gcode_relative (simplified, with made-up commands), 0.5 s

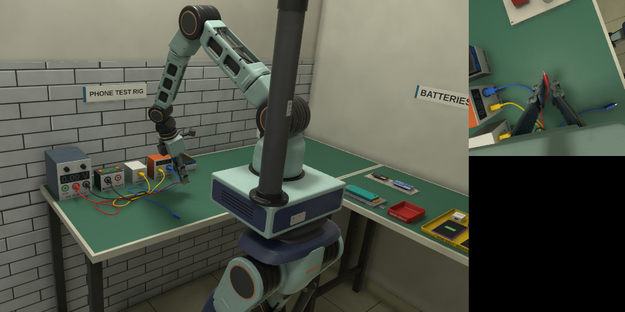R 504 -17 70, -2 -35 -94, -100 8 -1, 10. Base. Camera -620 714 657, 71 -61 -34, -63 -77 8

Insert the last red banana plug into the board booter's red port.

G91 G1 X17.2 Y40.8 Z12.8 A-0.1 B0.0 C20.2 S0.0
